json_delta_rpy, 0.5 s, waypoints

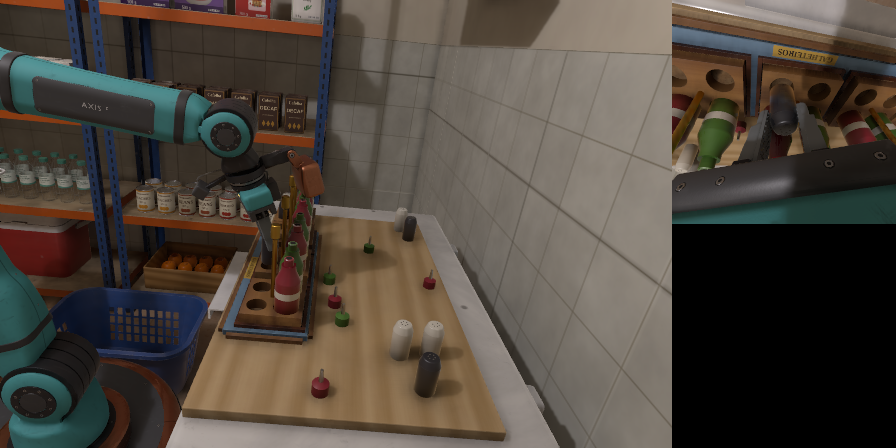R 481 76 112, 30 14 -95, -42 91 0, 30. Camera 603 -657 472, 0 92 -39, 99 4 9

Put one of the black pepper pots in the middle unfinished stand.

{"arm": {"position": {"x": 0.7, "y": 0.6, "z": -13.2}, "grip": 0.20}}
